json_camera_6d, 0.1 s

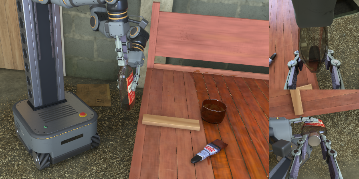R -41 -113 969, 9 85 52, -27 52 -81, 30. L -29 -16 1035, -21 91 -35, -94 -10 31, 41. Camera 686, 6 -89 -45
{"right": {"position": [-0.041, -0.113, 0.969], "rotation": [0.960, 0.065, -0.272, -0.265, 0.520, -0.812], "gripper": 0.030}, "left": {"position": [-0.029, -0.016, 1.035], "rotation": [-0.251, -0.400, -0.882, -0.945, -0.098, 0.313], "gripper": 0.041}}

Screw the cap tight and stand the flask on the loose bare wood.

{"right": {"position": [-0.042, -0.113, 0.970], "rotation": [0.906, 0.148, -0.397, -0.415, 0.504, -0.757], "gripper": 0.001}, "left": {"position": [-0.029, -0.018, 1.034], "rotation": [-0.248, -0.404, -0.880, -0.947, -0.090, 0.308], "gripper": 0.031}}
